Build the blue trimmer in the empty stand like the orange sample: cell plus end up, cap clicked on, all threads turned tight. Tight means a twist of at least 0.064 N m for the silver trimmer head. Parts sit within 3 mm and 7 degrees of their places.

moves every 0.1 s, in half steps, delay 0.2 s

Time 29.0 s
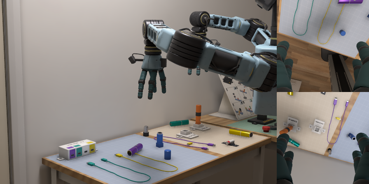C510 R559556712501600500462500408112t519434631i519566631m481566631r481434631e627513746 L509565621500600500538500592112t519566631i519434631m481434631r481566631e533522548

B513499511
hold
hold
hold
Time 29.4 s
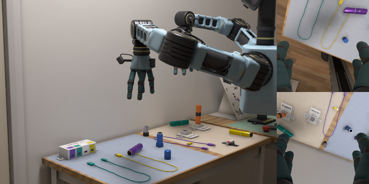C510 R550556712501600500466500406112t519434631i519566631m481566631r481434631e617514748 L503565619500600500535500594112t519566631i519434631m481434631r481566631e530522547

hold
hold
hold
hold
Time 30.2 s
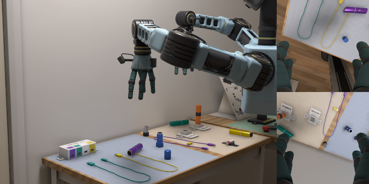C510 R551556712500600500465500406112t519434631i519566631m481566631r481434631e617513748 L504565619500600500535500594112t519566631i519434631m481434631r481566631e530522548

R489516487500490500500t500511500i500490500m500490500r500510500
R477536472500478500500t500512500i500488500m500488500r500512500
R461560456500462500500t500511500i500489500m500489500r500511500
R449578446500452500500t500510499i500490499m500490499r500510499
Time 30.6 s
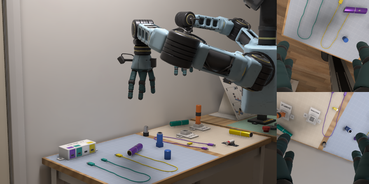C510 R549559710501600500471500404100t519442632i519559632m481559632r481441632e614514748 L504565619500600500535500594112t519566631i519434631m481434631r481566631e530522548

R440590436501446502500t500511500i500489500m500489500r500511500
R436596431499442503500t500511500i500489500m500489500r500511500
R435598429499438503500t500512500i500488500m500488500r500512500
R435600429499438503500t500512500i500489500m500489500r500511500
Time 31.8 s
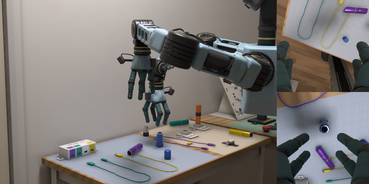C510 R519608679501600500560500420042t519471631i519530631m481530631r481470631e575531726 L504565619500600500535500594112t519566631i519434631m481434631r481566631e530522548

Ri500501500m500501500r500499500
hold
hold
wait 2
R505498502
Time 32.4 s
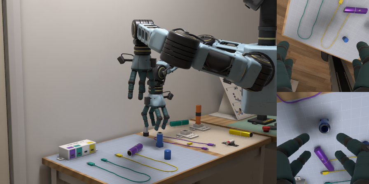C510 R518610679500600500561500420045t519469631i519531631m481531631r481469631e575532726 L504565619500600500535500594112t519566631i519434631m481434631r481566631e530522548

hold
hold
hold
R508512497500486500500
R513524495500474500500
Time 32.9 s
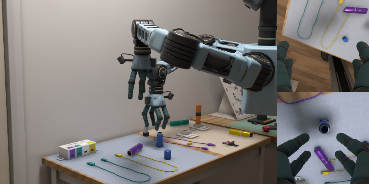C510 R519609679500600500561500420045t519469631i519531631m481531631r481469631e575532726 L504565619500600500535500594112t519566631i519434631m481434631r481566631e530522548

R513536495500472500500
R509542497500480500500t500506500i500494500m500494500r500506500
R506544498t500512500i500488500m500488500r500512500
R504538499t500512500i500488500m500488500r500512500
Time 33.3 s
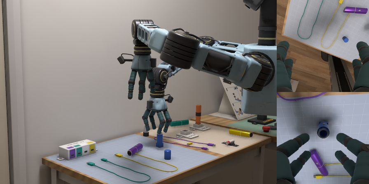C510 R520615678500600500572500430044t519470631i519531631m481531631r481469631e574535726 L504565619500600500535500594112t519566631i519434631m481434631r481566631e530522548

R502524499t500512500i500487500m500487500r500513500
R503510501t500503499i500495499m500495499r500505499
Rt500508497i500488496m500488496r500512496
Rt500513494i500479491m500482492r500518492
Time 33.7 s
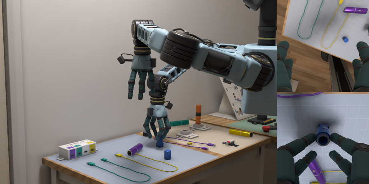C510 R520620678500600500573500431021t519482632i519519632m481517631r481483631e574537725 L504565619500600500535500594112t519566631i519434631m481434631r481566631e530522548

Rt500516493i500476489m500479490r500521490
Rt500515494m500485492r500515492
Rt500516494i500476489m500489494r500511494
Rm500489495r500511495
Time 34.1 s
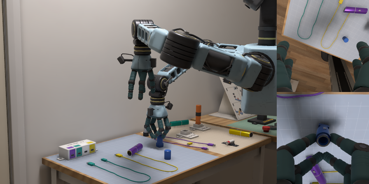C510 R520621678500600500573500431018t519484630i519518631m481506626r481494626e574537725 L504565619500600500535500594112t519566631i519434631m481434631r481566631e530522548

Ri500475489
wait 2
R503474501
R506450506498504501500
R522440533498526501500
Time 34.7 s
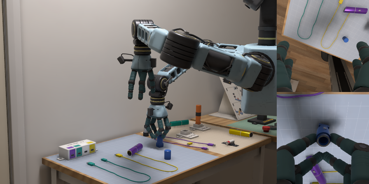C510 R520620678500600500573500431017t519484630i519518631m481506627r481494627e574537726 L504565619500600500535500594112t519566631i519434631m481434631r481566631e530522548

R541446564497550499500
R560462593499570498500e571466571
R570476611499582498500
R575486618499590498500
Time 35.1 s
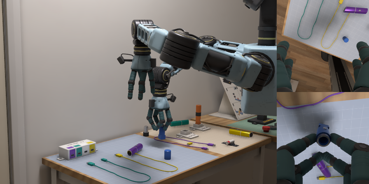C510 R525611685500600499558500418017t519484630i519518631m481506627r481494627e582531735 L504565619500600500535500594112t519566631i519434631m481434631r481566631e530522548

R575490618497592499500
R575492618499592498500
R574496614499590498500
R567502606499582496500
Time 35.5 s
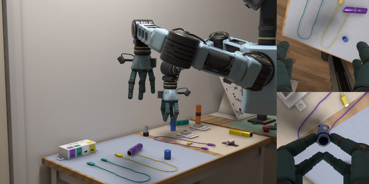C510 R538608706499600498506498400017t519484630i519518631m481506627r481494627e602529748 L504565619500600500535500594112t519566631i519434631m481434631r481566631e530522548

R557508590499570498500
R541522564499550498500
R526528538501530497500
R512522517501514497500
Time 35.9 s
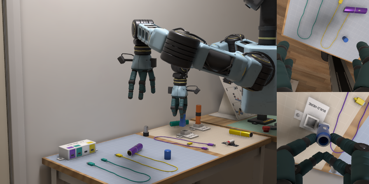C510 R549608725498600497458497409017t519484630i519518631m481506627r481494627e619533754 L504565619500600500535500594112t519566631i519434631m481434631r481566631e530522548

R506510506502506499500
hold
hold
hold
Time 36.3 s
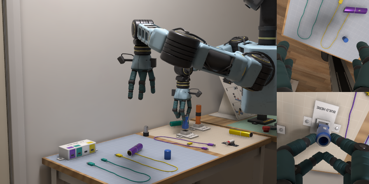C510 R551612728499600498450498414017t519484630i519518631m481506627r481494627e621534755 L504565619500600500535500594112t519566631i519434631m481434631r481566631e530522548

hold
R501500497
R499500496
hold
hold
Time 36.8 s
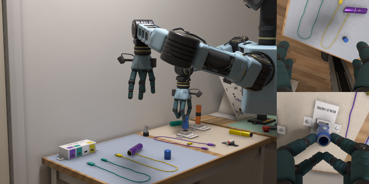C510 R551612728499600498450498414017t519484630i519518631m481506627r481494627e620534755 L504565619500600500535500594112t519566631i519434631m481434631r481566631e530522548

hold
R504500499
R504504501
R504512501
R504520499
R502528499
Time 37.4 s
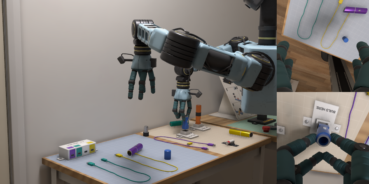C510 R551613728499600498450498414017t519484630i519518631m481506627r481494627e620534755 L504565619500600500535500594112t519566631i519434631m481434631r481566631e530522548

R502532499
R502522499
Rt500514495i500475488
hold
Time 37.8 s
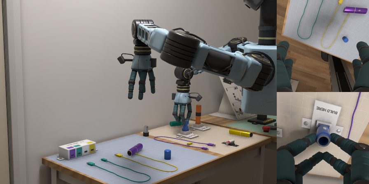C510 R551618728499600498450498414017t519484630i519518631m481506627r481494627e619536754 L504565619500600500535500594112t519566631i519434631m481434631r481566631e530522548

hold
R501500497t500508497i500487495m500494497r500506497 L522510514501492496500t500488500i500512500m500512500r500488500
Rt500501500i500501500m500501500r500501500 L545522533499484492500
Rt500498500i500503500m500502500r500498500 L572534553499476485500t500489500i500511500m500511500r500489500
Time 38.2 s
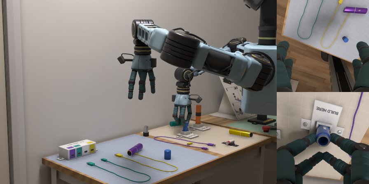C510 R551619728499600498450498414017t519484630i519518631m481506627r481494627e619536754 L504565619500600500534500594112t519566631i519434631m481434631r481566631e530522548

R502498499t500496500i500504500m500504500r500496500 L589542568499470484500t500489499i500510499m500510499r500490499
R502486499498500501500t500491500i500508500m500512502r500487502 L603550576499466479500t500489500i500511500m500511500r500489500
R503468501t500490500i500508500m500514503r500485503 L608554579499462479500t500489500i500511500m500511500r500489500e481504560
R508438510500500500500t500494500i500504500m500514503r500486503 L610554580500462477500t500488500i500512500m500512500r500488500
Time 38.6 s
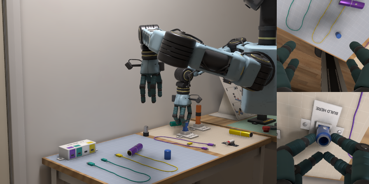C510 R551619728499600498450498414024t519481630i519521631m481509627r481492627e619536754 L517572629509600500519499598086t519550631i519448631m481448631r481552631e527523556

R515414524m500510502r500490502 L612554579500462477500t500488500i500511500m500511500r500489500
R527398548 L613554581502462476500t500488500i500511500m500511500r500489500
R541392568r500496501 L611554582503460478500t500488500i500512500m500512500r500488500
R549392585501500497500 L611554582505460477500t500488500i500512500m500512500r500488500
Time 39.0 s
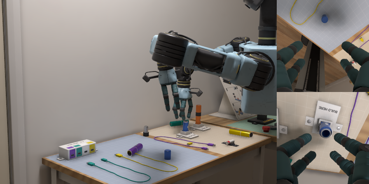C510 R553607731499600498450497414037t519473631i519527631m481523630r481477630e626534755 L537582644522597502495499600059t519536631i519461631m481461631r481539631e523525568

R552394590503500497500m500501500 L610554580507460478500t500490500i500512500m500512500r500488500
R550400589 L610556580510462480500t500495500i500507500m500507500r500489500e498524566
R546408584 L610556578512462479500t500497500i500506500m500506500r500494500
R538424567 L610554578512462481500t500497499i500505499m500505499r500496499
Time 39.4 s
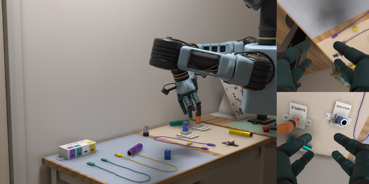C510 R561587746499600498450498413037t519473631i519527631m481525631r481474631e639536755 L558592660533594511471499596033t519523631i519474631m481474631r481526631e522529582

R530444549503500497500 L612554578514460480500t500490497i500514496m500514496r500488496
R517468526 L612554578514460480500t500496499i500506498m500506498r500494498
R508484510 L609556576514462480500t500502501i500500501m500500501r500501501
L601556571512464481500i500495502m500495502r500505502
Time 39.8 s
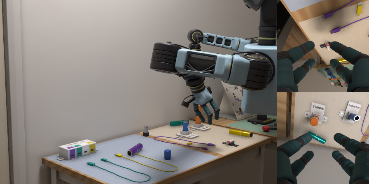C510 R568575758500600499450499413037t519473631i519527631m481525631r481474631e643536754 L578602675540588526448498586018t519517630i519483630m481483630r481517630e524534596

R501498497 L589556562511470483500
L564554543509478489500
L541548526506486494500
L518530511
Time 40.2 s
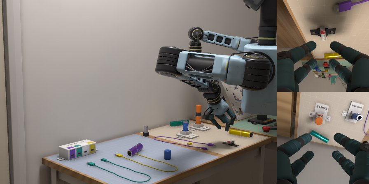C510 R568574759500600500450500414037t519473631i519527631m481525631r481474631e642536754 L596613688542582539432500573024t519520631i519480631m481480631r481520631e530539611

L507514502
hold
hold
hold
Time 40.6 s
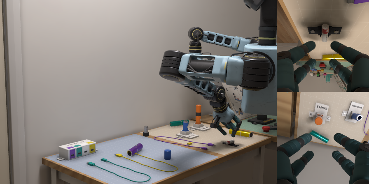C510 R568574759500600500450500413037t519473631i519527631m481525631r481474631e642536754 L599618691542580543428500570025t519521631i519480631m481480631r481520631e532541614

L496518499
L494538500503500501500
L494548500
L497544499t500494500i500505500m500505500r500495500
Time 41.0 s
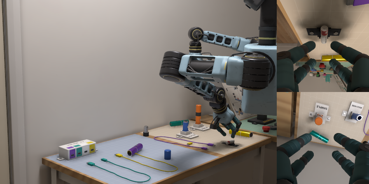C510 R568574759500600500450500414037t519473631i519527631m481525631r481474631e642536754 L598621691542580543428500570025t519521631i519480631m481480631r481520631e532543614

L499530498
Li500505500m500505500r500495500
Lt500494500i500505500m500505500r500495500
Lt500494500i500500499m500505500r500495500
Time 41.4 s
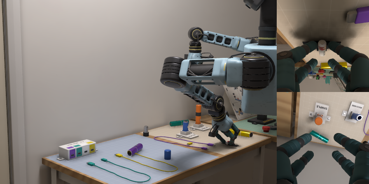C510 R568574759500600500450500413037t519473631i519527631m481525631r481474631e642536754 L598627691542580544428499570016t519515631i519483631m481484631r481516631e533547614

Lt500494500m500505500r500495500
Lt500500499i500499500m500505500r500495500
Lm500505500r500495500
Lm500505500r500495500
